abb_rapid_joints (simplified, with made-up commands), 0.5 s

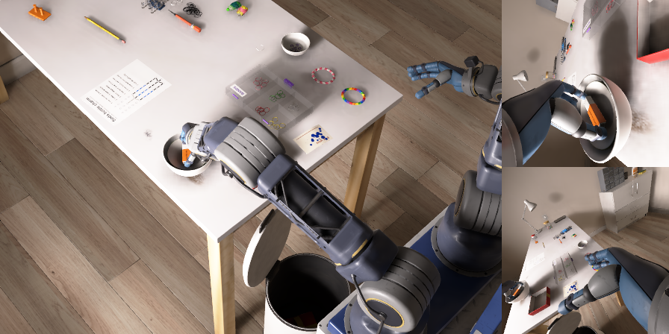R joints 59 18 -3 142 95 59 -70, 527 -319 1020, 54 74 -40, 72 -66 -24, 81, tips 13 -10 103, 18 89 104, 3 90 105, -11 90 102. L joints 14 61 23 87 24 -10 -81, 863 97 804, 26 27 -93, -78 63 -4, 43, tips 11 -1 104, 13 -75 106, 6 -38 53, -9 -36 47. Torso joints 526. Camera -40 730 2226, 43 -40 -81, -68 -74 1
T_ROB_R: MoveAbsJ [58.5,17.8,-2.6,141.9,95.3,59.4,-70.4], v10, fine, tool0;
T_ROB_R: g_MoveTo 80.6;
T_ROB_R: Set_thumb [12.5,-10.3,103.3];
T_ROB_R: Set_index [17.8,89.0,104.3];
T_ROB_R: Set_middle [3.3,89.6,105.3];
T_ROB_R: Set_ring [-10.6,89.9,102.2];
T_ROB_L: MoveAbsJ [13.6,61.1,23.0,87.3,24.0,-9.6,-80.8], v10, fine, tool0;
T_ROB_L: g_MoveTo 43.0;
T_ROB_L: Set_thumb [10.6,-1.0,104.4];
T_ROB_L: Set_index [12.9,-75.4,105.7];
T_ROB_L: Set_middle [5.6,-37.8,52.6];
T_ROB_L: Set_ring [-8.8,-36.1,47.2];
Set_torso [525.7];

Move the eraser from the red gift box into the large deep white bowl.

T_ROB_L: MoveAbsJ [12.6,47.2,19.8,95.3,26.6,-4.3,-77.6], v200, fine, tool0;
T_ROB_L: g_MoveTo 47.6;
T_ROB_L: Set_thumb [10.8,1.2,104.4];
T_ROB_L: Set_index [12.9,-79.7,105.7];
T_ROB_L: Set_middle [5.6,-37.5,59.2];
T_ROB_L: Set_ring [-8.8,-33.8,53.8];
